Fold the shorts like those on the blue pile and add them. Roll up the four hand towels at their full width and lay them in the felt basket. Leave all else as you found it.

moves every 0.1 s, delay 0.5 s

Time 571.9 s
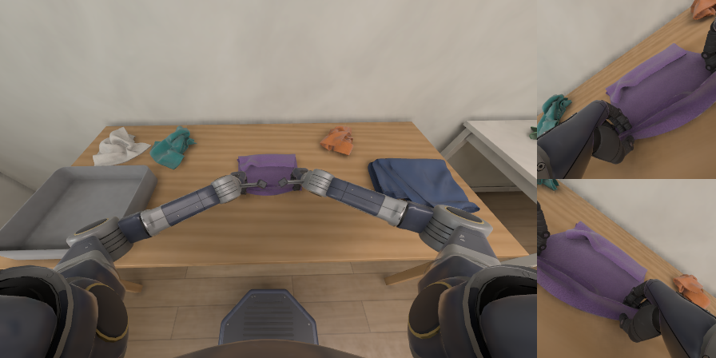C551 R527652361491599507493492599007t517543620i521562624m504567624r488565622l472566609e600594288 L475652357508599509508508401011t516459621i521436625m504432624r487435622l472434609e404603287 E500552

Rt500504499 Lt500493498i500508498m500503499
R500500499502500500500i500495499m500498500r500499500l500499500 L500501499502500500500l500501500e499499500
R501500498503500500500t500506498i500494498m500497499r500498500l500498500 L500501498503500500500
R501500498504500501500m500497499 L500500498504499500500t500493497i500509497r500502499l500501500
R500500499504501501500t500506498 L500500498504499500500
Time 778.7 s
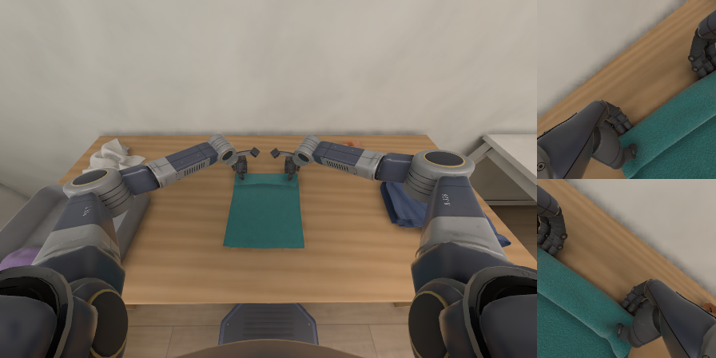C551 R521650375492598483493517598028t515526624i521569625m504570625r488567621l472569609e586572309 L472650376508598482493483402026t515472623i521431625m504431625r487433622l472431610e409581305 E500552

R501500498499500500500t500509498i500496499m500498499 L500501499499500500500t500491498r500502500
R501500498498500499500t501515496i500492498m500496499l500496500 L500501499498500501500t501487497i499506499m500504500l500502500
R500500499498500499500t501515496 L500501499498500501500t501488497m500503500r500502500
R500500500498500500500i500494499m500497500r500499500 L500501499498500500500t501489497i500505499m500504500l500502500
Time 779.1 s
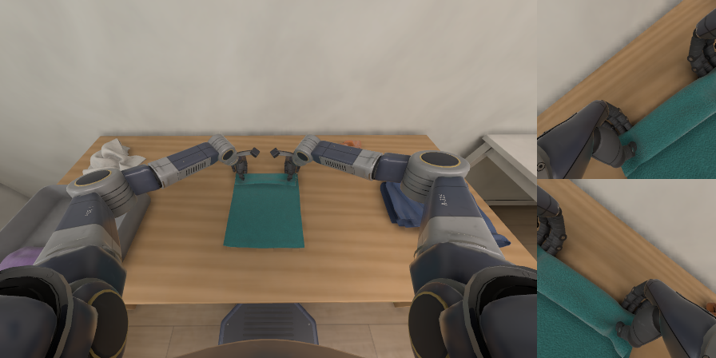C551 R521651375492598481494518598025t516528624i521568625m504568625r488567621l472569609e585573310 L472651376508598481493482402022t515470623i521434625m504433625r487435622l472433610e410582306 E500552

R500500499497500500500t500508498m500497500r500498500l501498500 L499501498497500500500t501489497i500506499m500504499r500503500l500502500
R500500498497499500500t500507498i500494499 L499501498497500500500m500505499
R500500498497499500500t500508498m500496499r500497500l500497500 L500501497497500500500i500506499r500503500l500502500
R500500498497500500500i499493498 L501501497497501500500t500489496i500507498m500505499l500502500
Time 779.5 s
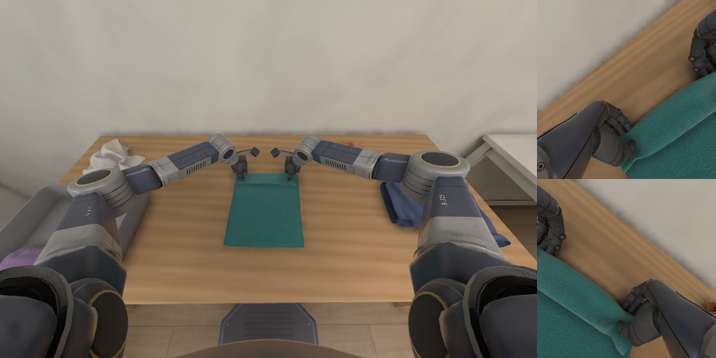C551 R522651375492598480494520598018t516533623i521565624m504567624r488564621l472566609e585573310 L472651376507598479493480402015t516466623i521437624m504435624r487437622l472435610e410581306 E500552

Rm500496499r500498500l500498500 Lr500503500
Rt500509497i499493498r500498500l500498500 Lm501504499l501502500
hold
Ri500493498 Lt500489496
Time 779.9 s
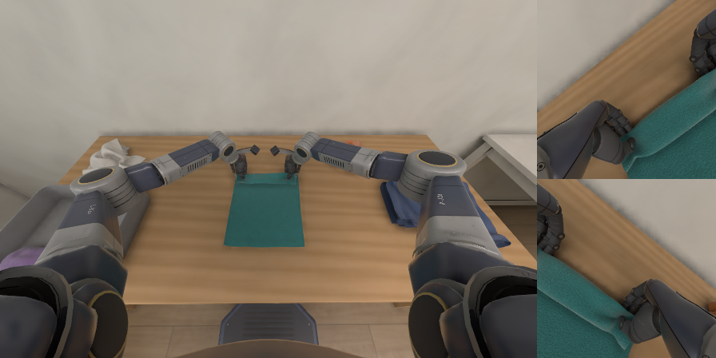C551 R522651375493597476493524597010t517539622i521563625m504564625r488562621l473564609e584573310 L472651376508597475493476403011t517463623i521439624m504436625r487439622l472438610e411581307 E500552

Rm500497499r500499500 Lm500504499
hold
Ri500492498
Li500506498
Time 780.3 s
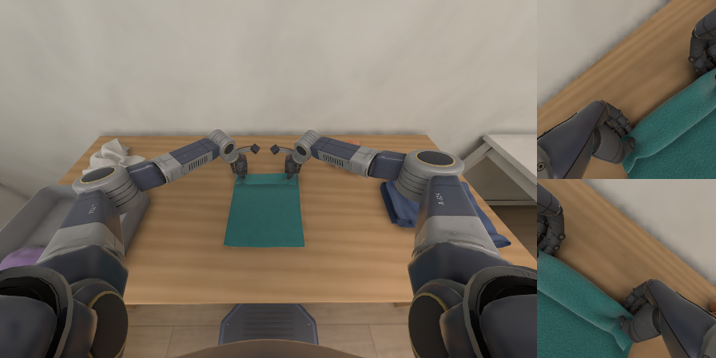C551 R522651374493596473493526596009t516539622i520562624m504563624r488560622l472562609e583573310 L472651376508596473492473404009t517462623i521440624m504438625r487442622l472440610e412581307 E500552

Rm500496499 Lt500488496
Rr500499500l500499500
Rt500510497
Li499507499m500504499r500501499l500501500
R500498498504500500500 L499499497504499501500e495497498
R501494496510501500500i500492498m500496499r500499500 L498495495510498500500i499507498r500502500
R501491494514501500500t500510496l500499500e516492493 L498492493514498500500t500487496i500507498m500504499l500501500
R501489494515501501500i500491498e515493493 L499490493515499500500m500504499
R501490493514501501500t500510496m500496498r500499500 L499490492514499499500i500507498
R501491492513501501500i499491497 L500491491513499499500i499509498m500504499r501502499l500501500
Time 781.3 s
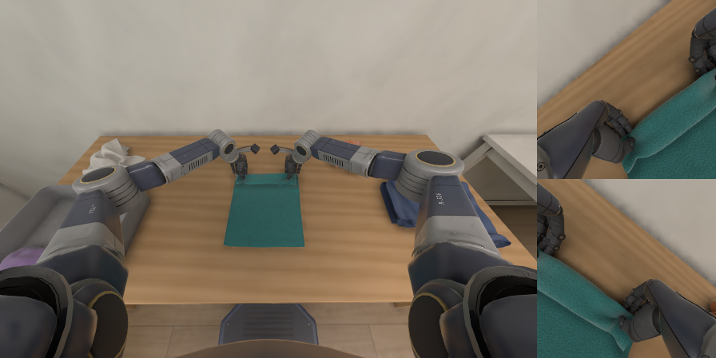C551 R521651374493596474493526596008t516539622i521562625m504562625r488558622l472560609e583573310 L472651376507596474492474404008t517462623i521440625m504439625r487442622l473441610e412581307 E500552

R500491491513501501500m500495499r500499500l500499500 L500491491513499499500t499488495i499509497
R500491491514502501500r500499500 L500490491514499499500r500502499l500502500
R500492490514502500500t500510497e509513490 L500492490514499499500i500510496m501505498r500502500e492514485
R501494490514501500500e508515489 L500494489514498499500i500510497e493516483
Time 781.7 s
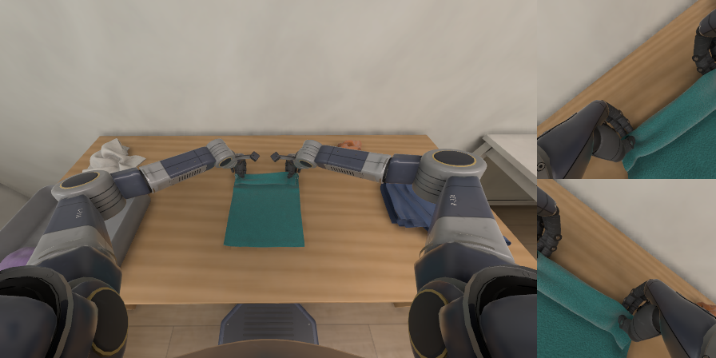C551 R522647373492599494495506600006t517540622i521561625m504562625r488558622l472559609e589570308 L472647374508599494494494400005t517460623i521440625m504441625r487444622l473442610e405580303 E500552

R501496490515501501500i500490497r500499500e507520487 L499495490515498500500t500488496
R500496490515501501500t500510496 L499496490515499500500
R500497490514501500500m501495498r500499500l501499500 L500498490514499499500
R500499491513501500500 L500499490513499499500r500502499
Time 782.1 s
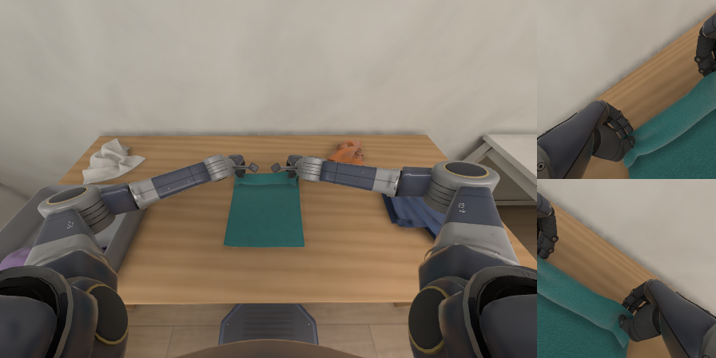C551 R522643370490598515497485599006t516540622i521561625m504561626r488557622l472558609e595574303 L472643371510598514496515401004t517459623i521440625m504442625r487445622l473444610e399585296 E500552

R500501491513501501500 L500500490513499500500l500501500
R500501491513501501500t500510497 L500500490513499500500
R500501488511501500500e500515490 L500501488511499499500i499511496e502517480
R500502486507501500500 L500503486507499499500
